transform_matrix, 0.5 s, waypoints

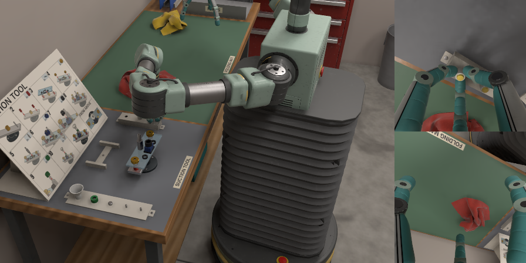R 410 -192 1058, 0 0 -100, 0 100 0, 142, tips 0 -82 147, 71 41 147, -71 41 147. L 445 211 840, 0 0 -100, 37 93 0, 11, tips 0 13 147, 12 -7 147, -12 -7 146. Base. Camera -156 1327 1784, 28 -73 -63, -93 -36 0
right matrix: -1.000 0.000 -0.003 0.410 0.000 1.000 0.000 -0.192 0.003 0.000 -1.000 1.058; gripper: 0.142; thumb: 0.000 -0.082 0.147; index: 0.071 0.041 0.147; middle: -0.071 0.041 0.147
left matrix: -0.930 0.368 0.002 0.445 0.368 0.930 0.003 0.211 -0.001 0.003 -1.000 0.840; gripper: 0.011; thumb: 0.000 0.013 0.147; index: 0.012 -0.007 0.147; middle: -0.012 -0.007 0.146
base: 0.000 0.000 0.000

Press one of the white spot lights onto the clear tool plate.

left matrix: -0.933 0.360 0.001 0.444 0.360 0.933 0.003 0.214 0.000 0.003 -1.000 0.858; gripper: 0.000; thumb: 0.000 0.001 0.140; index: -0.005 0.003 0.136; middle: 0.004 0.003 0.137
